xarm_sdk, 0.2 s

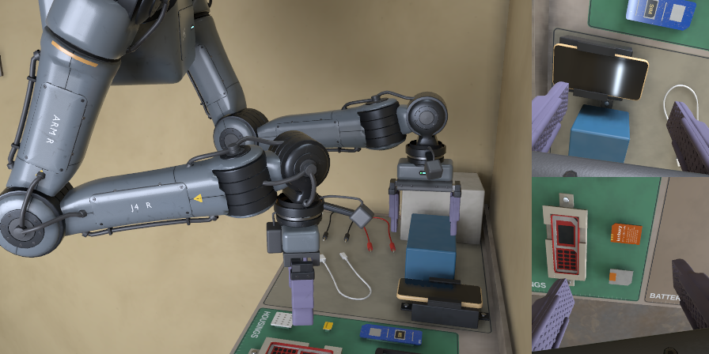R 247 -204 184, 1 1 -100, -2 -100 -1, 94. L 494 37 186, 2 -4 -100, -95 31 -3, 94. Base. Camera 188 -970 623, 2 95 -31, 100 -3 -3
right.set_servo_cartesian([247.2, -204.1, 184.1, -179.6, -0.4, -1.2])
right.set_gripper_position(850)
left.set_servo_cartesian([494.2, 36.8, 185.6, -178.2, -1.8, -107.8])
left.set_gripper_position(850)
base.move(0.0, 0.0, 0.0)

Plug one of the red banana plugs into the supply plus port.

right.set_servo_cartesian([247.2, -204.2, 183.8, -179.6, -0.4, -1.1])
left.set_servo_cartesian([494.9, 41.5, 184.6, -176.5, -0.5, -112.1])
base.move(0.0, -0.1, 0.0)
